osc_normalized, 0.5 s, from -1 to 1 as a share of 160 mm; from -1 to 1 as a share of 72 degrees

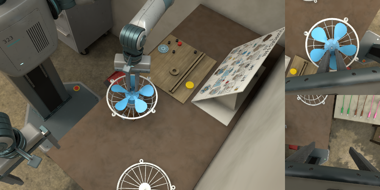R 508 -269 237, 0 0 -100, 0 -100 0, 128. L 517 160 141, 8 -11 -99, -81 -58 0, 19. Base. Camera 841 -210 952, -29 40 -87, 78 63 3

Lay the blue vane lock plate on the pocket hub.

[0.001, -0.003, -0.001, 0.000, 0.000, 0.000, -1.00, -0.035, 0.159, 0.182, 0.004, 0.003, 0.077, 0.70, 0.000, 0.000, 0.000]
